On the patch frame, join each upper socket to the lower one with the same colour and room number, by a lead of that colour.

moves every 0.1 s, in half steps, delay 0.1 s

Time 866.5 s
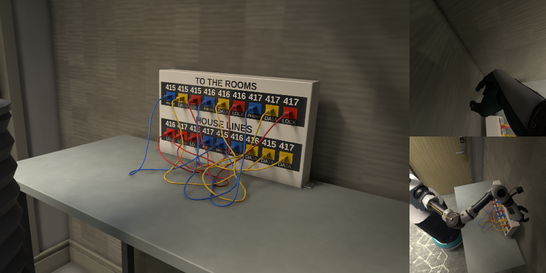C515 R577446458550556566565526429014t515526624i515568625m507543574r490540566l479539559e499457386

hold
R494498499
R494500499
R494500499
hold
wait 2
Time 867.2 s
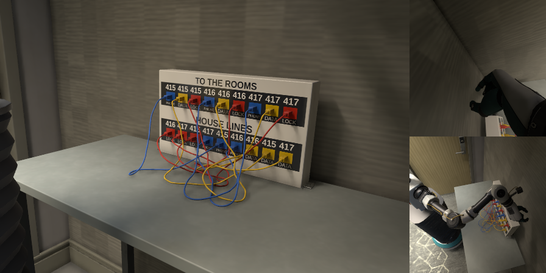C515 R576446458550556566565526429014t515526624i515568625m507543574r490540566l479539559e500459387

hold
hold
hold
hold
hold
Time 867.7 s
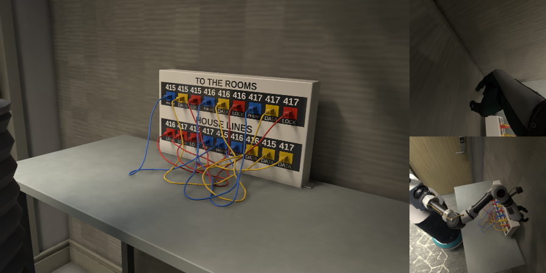C515 R576446458550556566565526429014t515526624i515568625m507543574r490540566l479539559e500459387

hold
